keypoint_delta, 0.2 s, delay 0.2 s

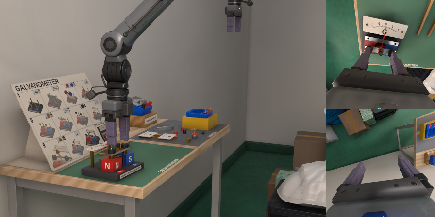R 363 25 2383, 0 100 0, -50 0 -87, 94. L -134 343 1356, 0 100 0, 48 0 88, 57. Base. Camera 452, 0 18 98, 100 -1 0

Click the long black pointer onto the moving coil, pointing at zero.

R500500500 L500443499518499532483500469 B500500500
